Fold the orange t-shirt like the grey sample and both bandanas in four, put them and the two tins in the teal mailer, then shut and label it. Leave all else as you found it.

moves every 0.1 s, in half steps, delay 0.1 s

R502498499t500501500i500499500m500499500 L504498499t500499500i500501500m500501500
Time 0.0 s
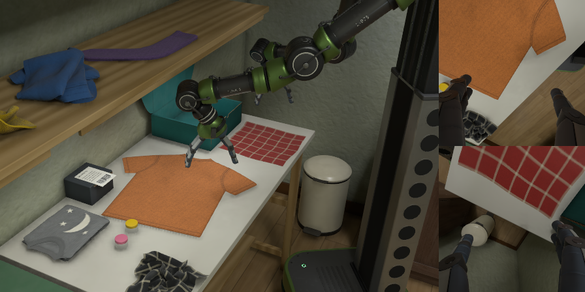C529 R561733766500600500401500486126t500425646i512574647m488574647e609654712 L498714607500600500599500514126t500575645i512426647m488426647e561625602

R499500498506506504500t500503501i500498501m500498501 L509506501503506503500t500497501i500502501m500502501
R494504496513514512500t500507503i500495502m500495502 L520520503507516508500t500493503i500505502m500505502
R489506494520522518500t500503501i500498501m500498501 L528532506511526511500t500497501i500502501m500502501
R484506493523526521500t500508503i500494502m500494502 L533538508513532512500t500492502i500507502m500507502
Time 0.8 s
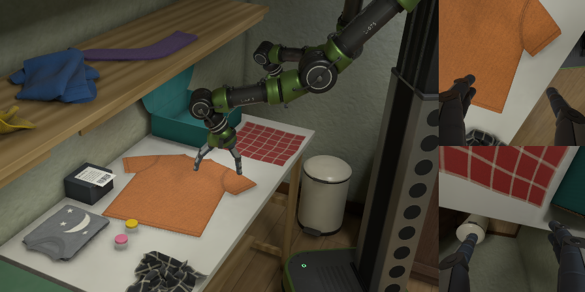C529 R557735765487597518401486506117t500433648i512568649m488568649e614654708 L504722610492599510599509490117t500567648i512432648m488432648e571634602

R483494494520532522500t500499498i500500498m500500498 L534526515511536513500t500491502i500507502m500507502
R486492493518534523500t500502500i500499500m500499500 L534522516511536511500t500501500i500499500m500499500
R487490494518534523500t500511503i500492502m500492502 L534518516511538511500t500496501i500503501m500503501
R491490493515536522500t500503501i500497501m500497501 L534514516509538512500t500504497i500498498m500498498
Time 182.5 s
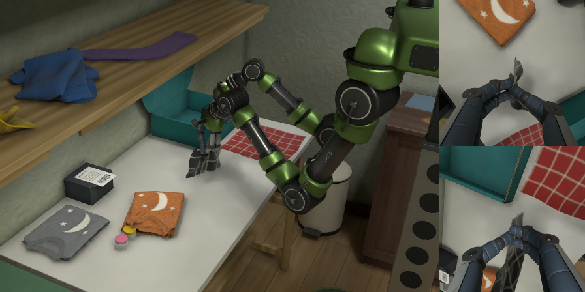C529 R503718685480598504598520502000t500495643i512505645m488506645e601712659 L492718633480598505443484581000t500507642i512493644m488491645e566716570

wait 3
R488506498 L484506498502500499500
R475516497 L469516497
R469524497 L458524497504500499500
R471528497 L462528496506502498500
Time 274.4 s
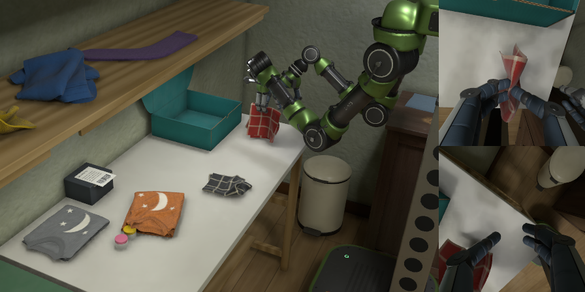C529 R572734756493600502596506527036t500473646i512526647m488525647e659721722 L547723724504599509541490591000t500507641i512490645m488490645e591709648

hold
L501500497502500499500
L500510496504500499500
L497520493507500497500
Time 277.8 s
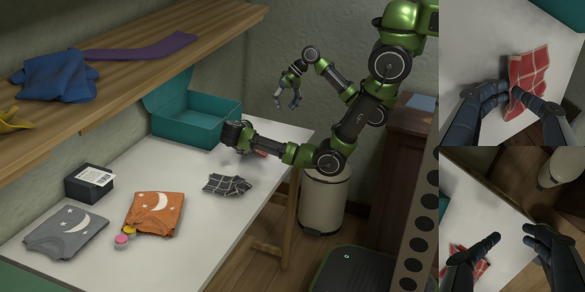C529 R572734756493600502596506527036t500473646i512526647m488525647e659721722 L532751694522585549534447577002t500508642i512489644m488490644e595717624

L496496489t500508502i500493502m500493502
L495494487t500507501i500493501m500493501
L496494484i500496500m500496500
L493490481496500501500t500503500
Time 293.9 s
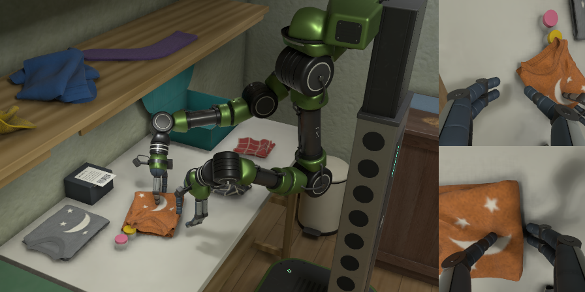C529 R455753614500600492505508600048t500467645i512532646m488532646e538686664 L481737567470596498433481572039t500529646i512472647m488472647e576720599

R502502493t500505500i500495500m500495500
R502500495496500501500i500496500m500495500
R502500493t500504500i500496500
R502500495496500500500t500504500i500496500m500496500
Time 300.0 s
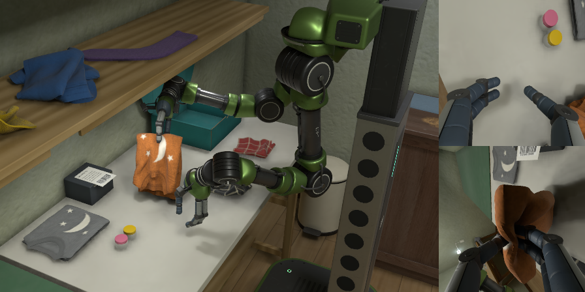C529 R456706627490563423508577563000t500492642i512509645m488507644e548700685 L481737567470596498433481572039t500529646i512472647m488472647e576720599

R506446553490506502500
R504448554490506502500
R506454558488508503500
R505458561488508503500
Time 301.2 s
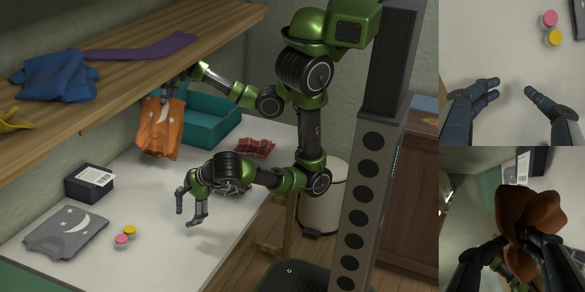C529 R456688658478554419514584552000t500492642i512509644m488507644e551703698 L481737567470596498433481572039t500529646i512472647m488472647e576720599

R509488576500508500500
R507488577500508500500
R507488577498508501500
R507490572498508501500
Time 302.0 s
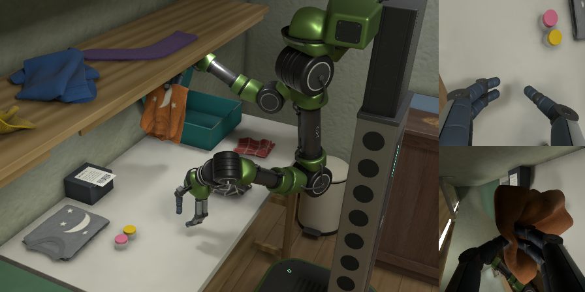C529 R457686680471553420518585549000t500492642i512509644m488507644e553702707 L481737567470596498433481572039t500529646i512472647m488472647e576720599

hold
hold
R503498501
hold
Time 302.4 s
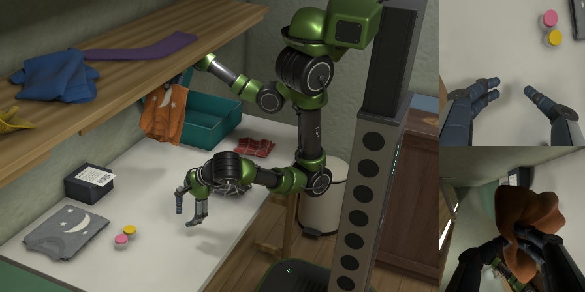C529 R457686680470553421519585550000t500492642i512509644m488507644e553702707 L481737567470596498433481572039t500529646i512472647m488472647e576720599

hold
hold
hold
hold
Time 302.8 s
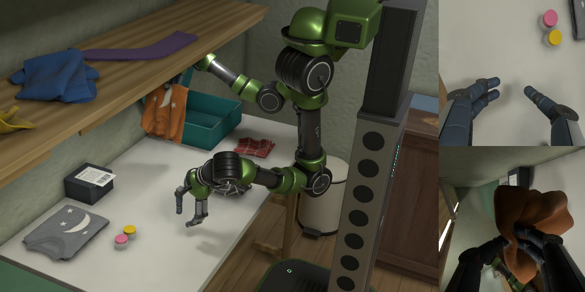C529 R457686680470553421519585550000t500492642i512509644m488507644e553702707 L481737567470596498433481572039t500529646i512472647m488472647e576720599

hold
hold
hold
hold
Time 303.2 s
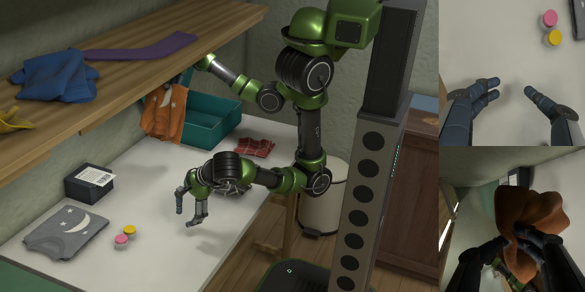C529 R457686680470553421519585550000t500492642i512509644m488507644e553702707 L481737567470596498433481572039t500529646i512472647m488472647e576720599

hold
hold
hold
hold
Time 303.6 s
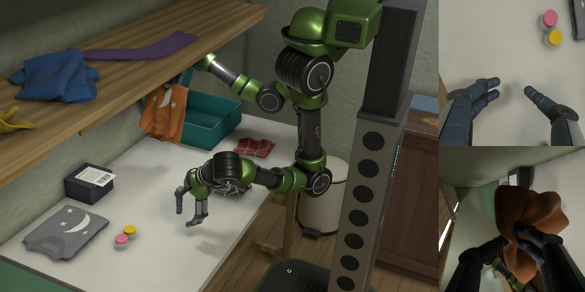C529 R457686680470553421519585550000t500492642i512509644m488507644e553702707 L481737567470596498433481572039t500529646i512472647m488472647e576720599

hold
hold
hold
hold
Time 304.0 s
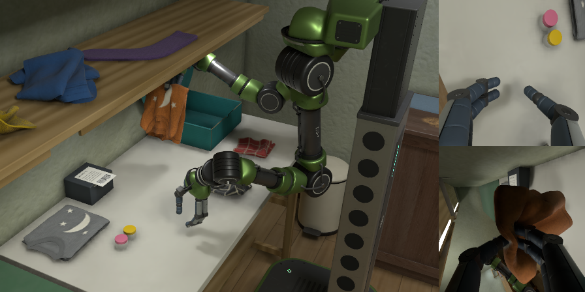C529 R457686680470553421519585550000t500492642i512509644m488507644e553702707 L481737567470596498433481572039t500529646i512472647m488472647e576720599

hold
hold
hold
hold
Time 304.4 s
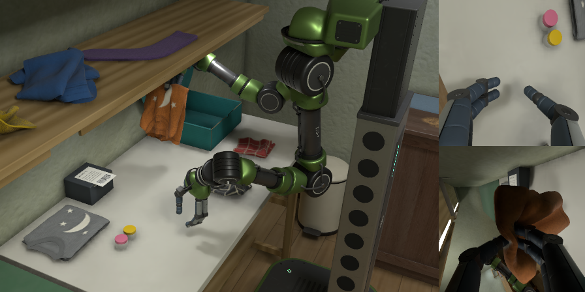C529 R457686680470553421519585550000t500492642i512509644m488507644e553702707 L481737567470596498433481572039t500529646i512472647m488472647e576720599

hold
R508492525496504501500
R513484549493508503500
R519480570489510504500
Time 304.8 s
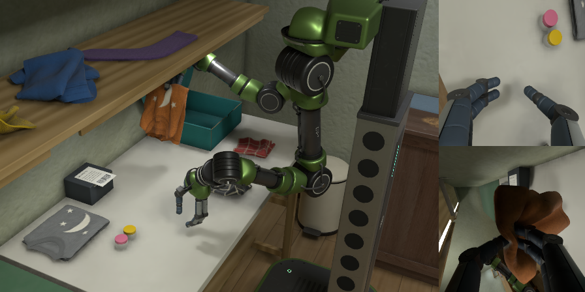C529 R457686681470553421519585549000t500492642i512509644m488507644e554702707 L481737567470596498433481572039t500529646i512472647m488472647e576720599

R522482577489512504500
R523484579493510505500
R525488578497508503500
R527490578498506501500
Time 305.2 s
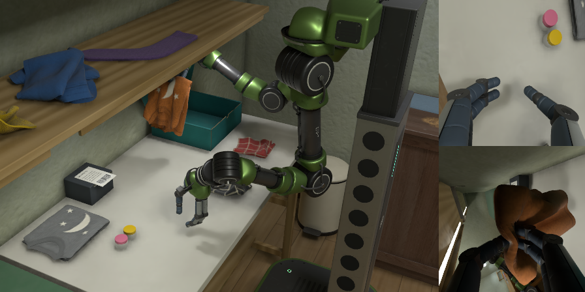C529 R460683691464548420520588544000t500492642i512509644m488507644e557703712 L481737567470596498433481572039t500529646i512472647m488472647e576720599

R529494579500506500500
R530496581500506500500
R532498580500506500500
R531500578500506500500
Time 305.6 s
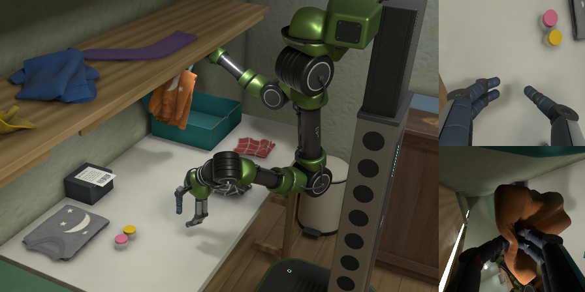C529 R464682706460547421521588542000t500492642i512509644m488507644e559703717 L481737567470596498433481572039t500529646i512472647m488472647e576720599

R530502576500506500500
R529504572500506500500
R527508569502506499500
R526514561505504496500
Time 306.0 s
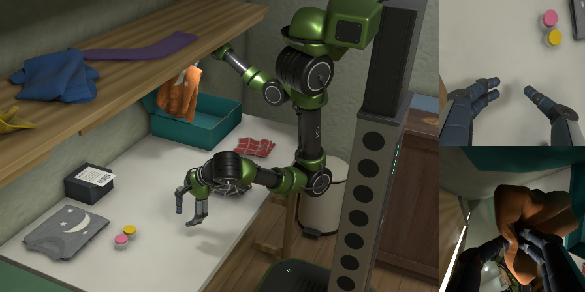C529 R468682720458547422522588541000t500492642i512509644m488507644e561702722 L481737567470596498433481572039t500529646i512472647m488472647e576720599

R523522553512504493500
R519530542516504492500
R515536533520504490500
R511540523521502487500
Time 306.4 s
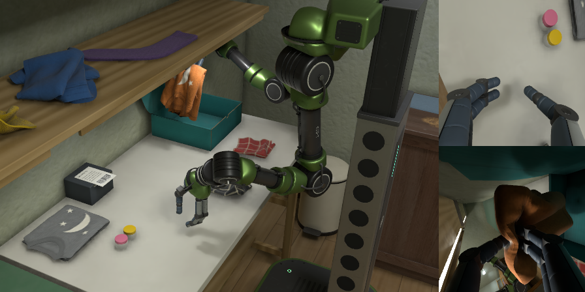C529 R471685728457551425525586544000t500492642i512509644m488507644e562701726 L481737567470596498433481572039t500529646i512472647m488472647e576720599

R508544514523500487500
R503546507524500484500
R500550500526500483500
R499550496526500483500
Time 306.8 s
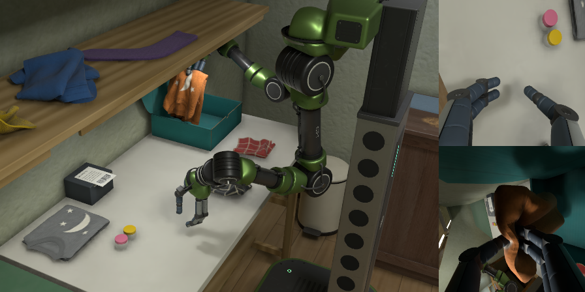C529 R473693733461564433532577555000t500492642i512509645m488507644e562701727 L481737567470596498433481572039t500529646i512472647m488472647e576720599

R500548494526500485500
R500534496520500490500
hold
hold
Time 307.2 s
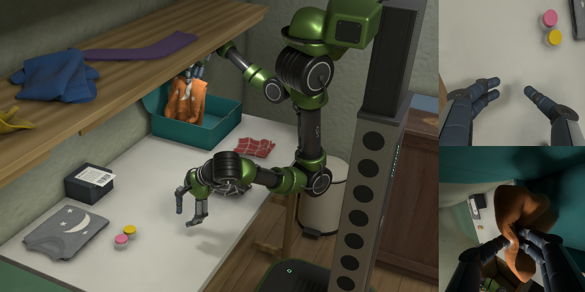C529 R473701732466574442538567564000t500493642i512509645m488507644e562701725 L481737567470596498433481572039t500529646i512472647m488472647e576720599

hold
hold
hold
hold
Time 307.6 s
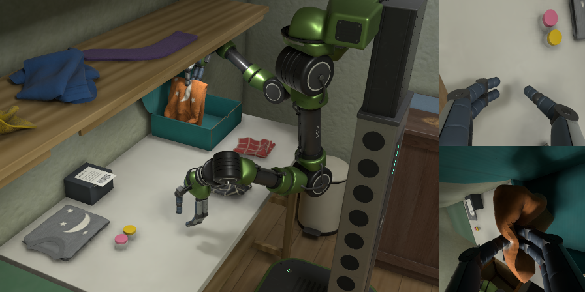C529 R473703732467577445539564566000t500493642i512509645m488507644e561701725 L481737567470596498433481572039t500529646i512472647m488472647e576720599

hold
R501496497
hold
hold
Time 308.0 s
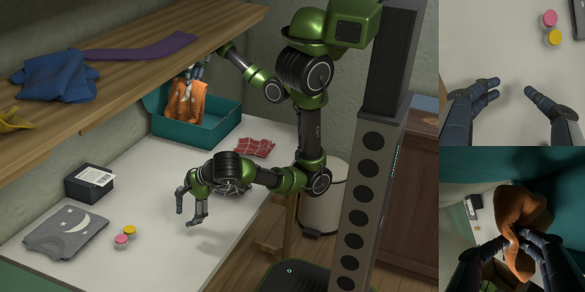C529 R473703732467577445539564566000t500493642i512509645m488507644e561701725 L481737567470596498433481572039t500529646i512472647m488472647e576720599

R501498497
hold
hold
hold
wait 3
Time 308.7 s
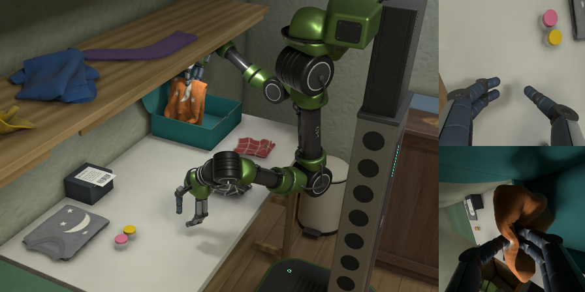C529 R473702732467577445539564566000t500493642i512509645m488507644e561701724 L481737567470596498433481572039t500529646i512472647m488472647e576720599

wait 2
R498500490
R494500481502500499500
R489502472503500497500
R488502470
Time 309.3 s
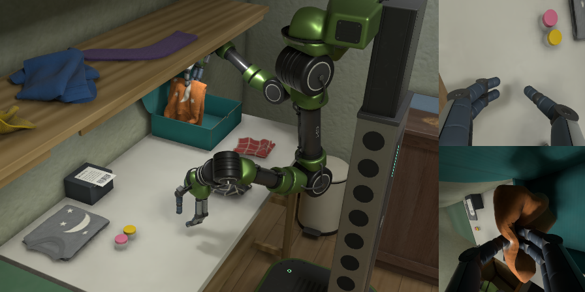C529 R472703730467577445539564566000t500493642i512509645m488507644e561701724 L481737567470596498433481572039t500529646i512472647m488472647e576720599

R489504472504500499500
R490508476504500499500
R494512485506500498500
R500516494507500495500
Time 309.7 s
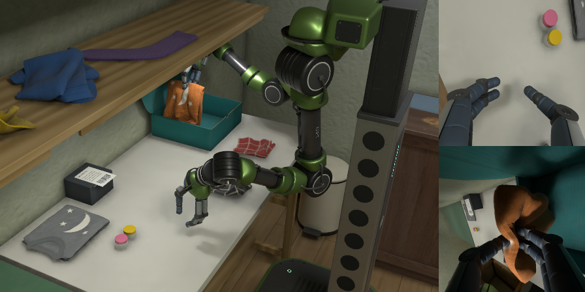C529 R470704726469579447540562568000t500493642i512509645m488507644e560702722 L481737567470596498433481572039t500529646i512472647m488472647e576720599

R507518506509500494500i500486494
R511518517
R515518526507502497500
R516516530506500498500
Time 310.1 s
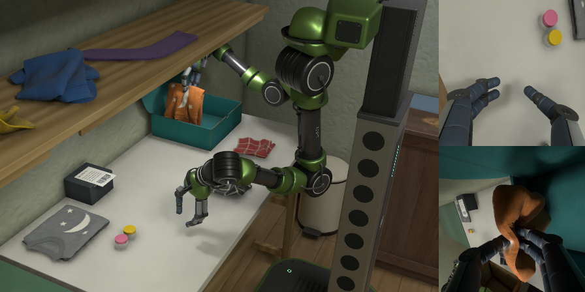C529 R470707727471581450541558570000t500493642i512509645m488507644e560702721 L481737567470596498433481572039t500529646i512472647m488472647e576720599

R519516531505500496500
R519518531505500496500
R519522531507500495500
R516524530507500497500
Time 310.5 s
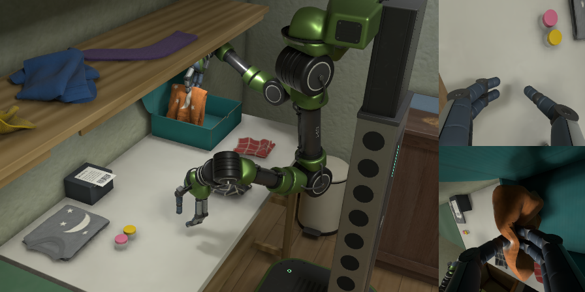C529 R473710733472583452543555572000t500493642i512509645m488507644e561702723 L481737567470596498433481572039t500529646i512472647m488472647e576720599

R516526530507500497500
R516530530507500495500
R518532529507500495500
R518534529507500495500
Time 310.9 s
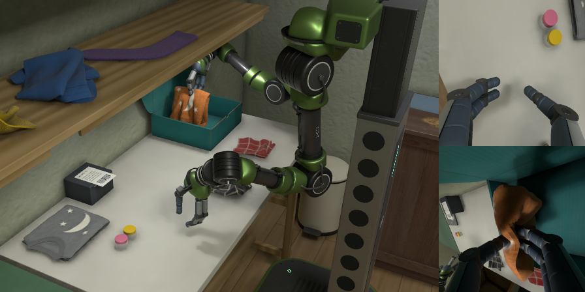C529 R476715738474586456544551574000t500493642i512509645m488507644e562702724 L481737567470596498433481572039t500529646i512472647m488472647e576720599

R518536529509500496500
R519538531510500494500
R517540532512498493500
R517542532514498492500
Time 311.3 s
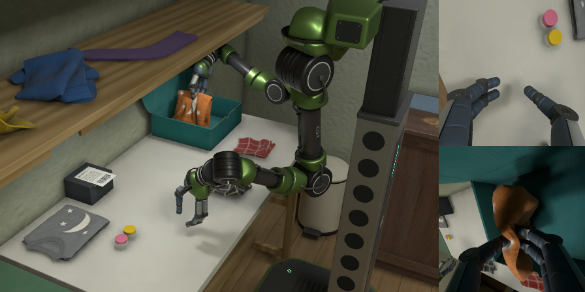C529 R478721743476588459545547576000t500493642i512509645m488507644e563702725 L481737567470596498433481572039t500529646i512472647m488472647e576720599

R517542532514498492500
R516542530512498493500
R518540529513498495500
R516540528515498494500
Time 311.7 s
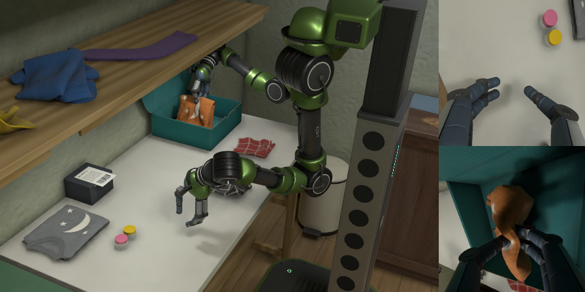C529 R481729749481592466546539580000t500493642i512509645m488507644e563702726 L481737567470596498433481572039t500529646i512472647m488472647e576720599

R516538528517498495500
R515538526517498495500
R516536524516498496500
R515536522516498496500
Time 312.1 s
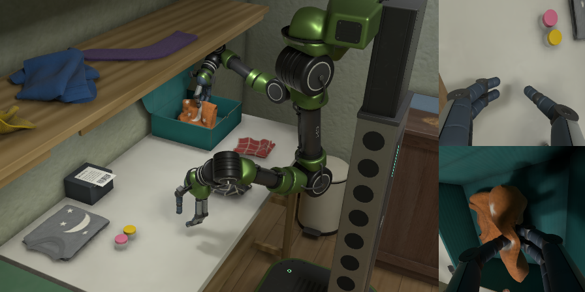C529 R483736754484595475546530584000t500493642i512509645m488507644e564702726 L481737567470596498433481572039t500529646i512472647m488472647e576720599

R513532521516498496500m500488494
R512530519516498496500
R510528515516498496500
R509526512516498496500
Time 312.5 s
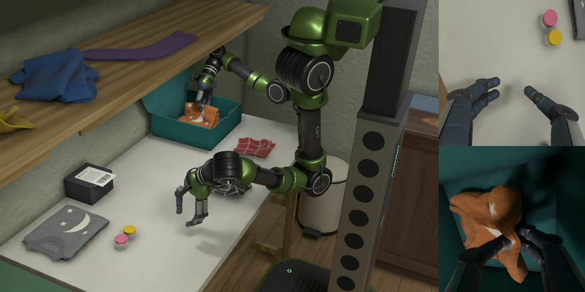C529 R485742758486597483545522587000t500493642i512509645m488507644e565702726 L481737567470596498433481572039t500529646i512472647m488472647e576720599

R505518507
R503508503
hold
hold
